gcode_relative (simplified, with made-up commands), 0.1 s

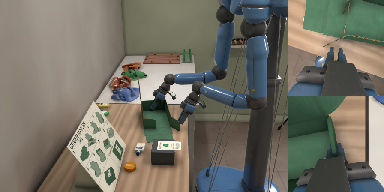R 533 -200 25, 53 1 -85, 3 -100 0, 13. L 382 57 50, 44 2 -90, 3 -100 0, 16. Base. Camera 617 1572 871, -2 -92 -39, -100 4 -4

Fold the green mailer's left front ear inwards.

T1 G91 G1 X0.0 Y0.0 Z0.0 A0.0 B0.0 C0.0 S4.0
T2 G91 G1 X0.3 Y0.5 Z-7.1
